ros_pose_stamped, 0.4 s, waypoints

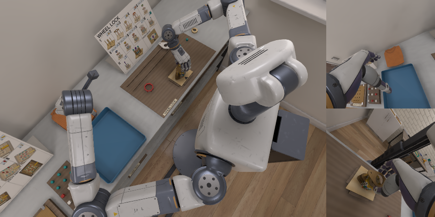R 333 -357 956, 2 11 -99, -97 26 1, 49, tips 15 15 124, 21 78 125, 4 79 125, -13 73 122, -28 75 109. L 586 145 1243, 0 0 -100, -100 0 0, 96, tips 15 12 123, 21 -106 124, 4 -106 125, -13 -107 122, -28 -104 102. Base. Camera 185 232 1880, 15 -30 -94, -93 -37 -3
right_pose: {position: {x: 0.3326, y: -0.3568, z: 0.9562}, orientation: {x: -0.606, y: 0.793, z: 0.039, w: 0.044}}
right_gripper: {position: 0.0487}
right_thumb: {thumb_x: 0.0153, thumb_y: 0.0149, thumb_z: 0.1241}
right_index: {index_x: 0.0213, index_y: 0.0781, index_z: 0.1253}
right_middle: {middle_x: 0.0040, middle_y: 0.0790, middle_z: 0.1255}
right_ring: {ring_x: -0.0128, ring_y: 0.0733, ring_z: 0.1219}
right_little: {little_x: -0.0277, little_y: 0.0750, little_z: 0.1091}
left_pose: {position: {x: 0.5862, y: 0.1446, z: 1.2428}, orientation: {x: 0.707, y: -0.707, z: 0.000, w: 0.000}}
left_gripper: {position: 0.0960}
left_thumb: {thumb_x: 0.0151, thumb_y: 0.0120, thumb_z: 0.1231}
left_index: {index_x: 0.0211, index_y: -0.1057, index_z: 0.1242}
left_middle: {middle_x: 0.0040, middle_y: -0.1062, middle_z: 0.1253}
left_ring: {ring_x: -0.0125, ring_y: -0.1069, ring_z: 0.1216}
left_little: {little_x: -0.0281, little_y: -0.1044, little_z: 0.1022}
base: {forward: 0.0000, left: 0.0000, turn_left: 0.000}

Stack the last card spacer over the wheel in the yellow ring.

right_pose: {position: {x: 0.3326, y: -0.3568, z: 0.9538}, orientation: {x: -0.606, y: 0.793, z: 0.039, w: 0.044}}
right_gripper: {position: 0.0340}
right_thumb: {thumb_x: 0.0150, thumb_y: 0.0221, thumb_z: 0.1235}
right_index: {index_x: 0.0210, index_y: 0.0735, index_z: 0.1244}
right_middle: {middle_x: 0.0042, middle_y: 0.0763, middle_z: 0.1245}
right_ring: {ring_x: -0.0128, ring_y: 0.0732, ring_z: 0.1220}
right_little: {little_x: -0.0277, little_y: 0.0753, little_z: 0.1090}
left_pose: {position: {x: 0.5861, y: 0.1446, z: 1.2428}, orientation: {x: 0.707, y: -0.707, z: 0.000, w: 0.000}}
